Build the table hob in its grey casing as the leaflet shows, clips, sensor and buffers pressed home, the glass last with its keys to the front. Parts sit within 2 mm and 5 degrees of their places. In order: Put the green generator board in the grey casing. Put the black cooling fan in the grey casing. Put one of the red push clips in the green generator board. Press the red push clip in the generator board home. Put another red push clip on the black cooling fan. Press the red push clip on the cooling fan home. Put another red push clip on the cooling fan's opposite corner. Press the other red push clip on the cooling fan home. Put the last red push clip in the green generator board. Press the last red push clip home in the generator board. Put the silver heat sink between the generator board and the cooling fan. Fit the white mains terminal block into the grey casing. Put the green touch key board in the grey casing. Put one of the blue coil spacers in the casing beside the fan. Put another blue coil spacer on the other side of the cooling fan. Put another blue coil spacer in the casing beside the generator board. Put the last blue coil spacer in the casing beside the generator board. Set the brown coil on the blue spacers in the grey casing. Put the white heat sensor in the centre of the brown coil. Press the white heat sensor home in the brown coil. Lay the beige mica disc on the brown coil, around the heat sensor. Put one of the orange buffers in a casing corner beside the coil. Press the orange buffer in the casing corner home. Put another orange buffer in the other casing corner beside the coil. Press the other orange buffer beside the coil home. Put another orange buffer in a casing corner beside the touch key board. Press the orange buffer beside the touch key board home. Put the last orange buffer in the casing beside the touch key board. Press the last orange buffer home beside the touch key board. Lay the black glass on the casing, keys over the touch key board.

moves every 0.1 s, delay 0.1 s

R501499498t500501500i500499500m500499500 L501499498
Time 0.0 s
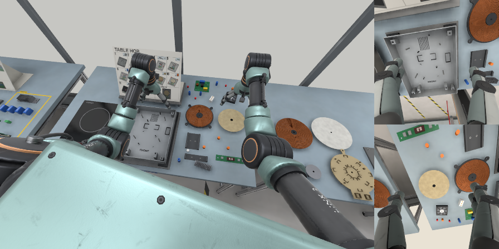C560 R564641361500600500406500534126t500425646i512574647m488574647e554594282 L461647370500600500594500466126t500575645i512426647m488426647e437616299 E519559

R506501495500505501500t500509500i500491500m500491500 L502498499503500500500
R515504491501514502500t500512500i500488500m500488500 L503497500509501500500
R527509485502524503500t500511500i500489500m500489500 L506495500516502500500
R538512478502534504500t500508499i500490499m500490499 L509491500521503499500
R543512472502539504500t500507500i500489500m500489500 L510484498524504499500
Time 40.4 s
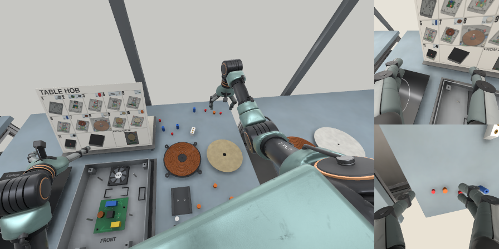C553 R549645391500600500401500514086t500448645i512551647m488551647e564604314 L391617308458559569591525534126t500575645i512426647m488426647e425629202 E478552

B504494497
hold
hold
hold
hold
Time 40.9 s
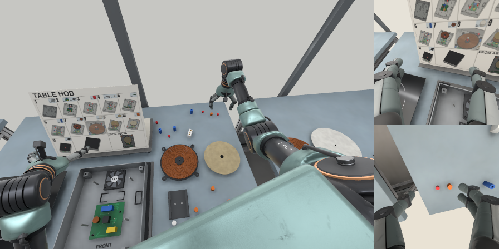C553 R550644392500600500401500514086t500448645i512551647m488551647e566604317 L391617308458559569591524534126t500575645i512426647m488426647e427629204 E478552

hold
hold
hold
hold
hold
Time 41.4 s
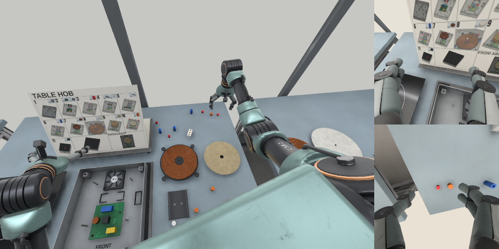C553 R550644392500600500401500514086t500448645i512551647m488551647e565604316 L391617308458559569591524534126t500575645i512426647m488426647e427629204 E478552

R501502502500514500500t500506500i500496500m500496500
R501506505500528500500t500514500i500488500m500489500
R501507506500533500500m500489500
R501506506500534500500i500488500m500489500
R501506506500534500500i500488500m500488500
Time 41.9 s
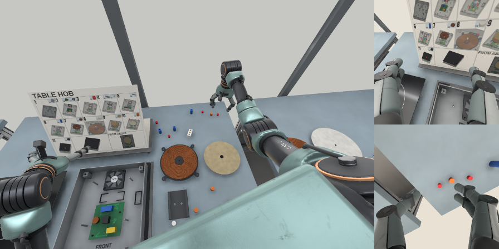C553 R550647395500600500418500557063t500460645i512540647m488541647e564602317 L391617308458559569591524534126t500575645i512426647m488426647e426629204 E478552

R501507505501533500500t500505500i500488500m500488500
R502509506501534500500t500511500i500488500m500488500
R502512505500532500500t500512500i500488500m500487500
R501515503500522500500t500512500i500489500m500488500
R500517501500511500500t500511500i500495500m500494500
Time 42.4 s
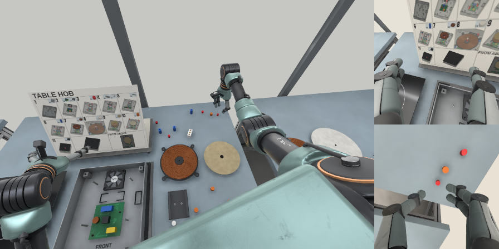C553 R551654398500600500460500592033t500473646i512523647m488523647e562600319 L391617308458559569591524534126t500575645i512426647m488426647e426629204 E478552

R500511500t500505500i500496500m500495500
Ri500499500m500499500
R500499498501500500500t500505498i500493498m500493498
R500499498t500501500i500499500m500499500
Rt500507498i500495498m500495498
